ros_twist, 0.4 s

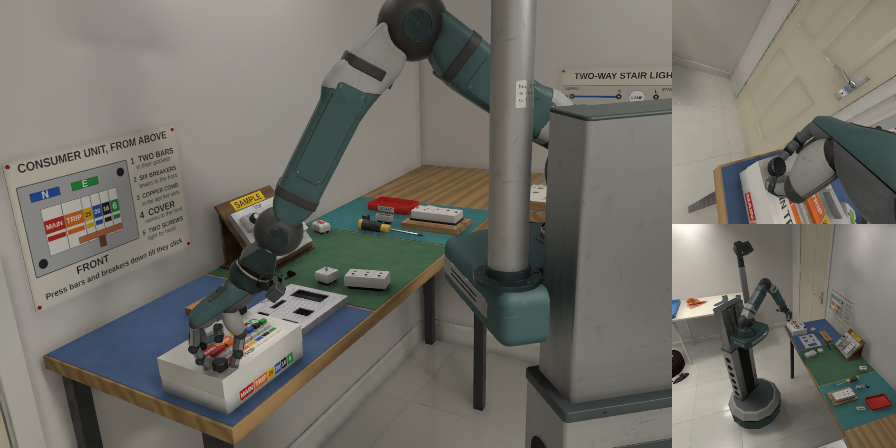R 112 579 83, 2 0 -100, 9 100 0, 16, tips 15 25 124, 15 68 125, 7 45 63. Base. Camera -791 500 586, 94 -13 -31, -15 -99 -6

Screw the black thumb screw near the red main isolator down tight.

twist: {linear: {x: -0.012, y: 0.000, z: -0.001}, angular: {x: 0.00, y: 0.01, z: 0.00}}
gripper: {position: 0.021}
thumb: {thumb_x: 0.000, thumb_y: -0.004, thumb_z: 0.000}
index: {index_x: 0.000, index_y: 0.004, index_z: 0.000}
middle: {middle_x: 0.000, middle_y: -0.002, middle_z: 0.020}
cmd_vel: {linear: {x: 0.000, y: 0.000}, angular: {z: 0.000}}
